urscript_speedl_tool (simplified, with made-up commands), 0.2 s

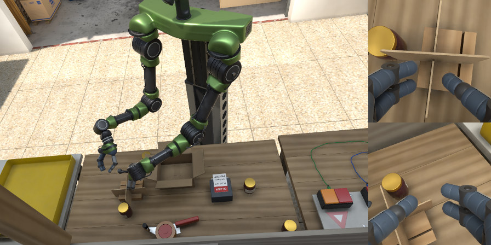R -576 1242 748, -24 68 -69, -94 0 33, 26, tips 0 -22 146, 12 21 146, -12 22 147. L -457 1327 697, -40 91 -9, -6 8 100, 28, tips 0 23 146, 12 -22 147, -12 -22 147. Base. Camera 2273, -9 76 64, 99 12 0

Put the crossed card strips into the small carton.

right: speedl(in_tool([0.000, 0.000, 0.000, 0.00, 0.00, 0.00]), a=5)
right: rq_move(201)
right: set_thumb([0.000, 0.000, 0.000])
right: set_index([0.000, 0.000, 0.000])
right: set_middle([0.000, 0.000, 0.000])
left: speedl(in_tool([0.004, 0.003, 0.002, 0.00, 0.00, 0.02]), a=5)
left: rq_move(198)
left: set_thumb([0.000, 0.000, 0.000])
left: set_index([0.000, 0.000, 0.000])
left: set_middle([0.000, 0.000, 0.000])
set_base([0.000, 0.000, 0.00])
